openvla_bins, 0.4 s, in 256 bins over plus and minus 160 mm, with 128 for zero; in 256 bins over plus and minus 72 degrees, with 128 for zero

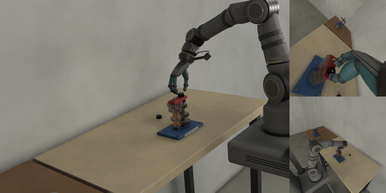R 141 -26 1511, 12 94 32, -84 26 -48, 30, tips 13 18 104, 20 61 105, 6 61 105. Base. Camera 624, -11 -94 -31

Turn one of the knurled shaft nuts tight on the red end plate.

129 133 130 119 46 101 96 128 128 128 128 128 128 128 128 128 128 128 128
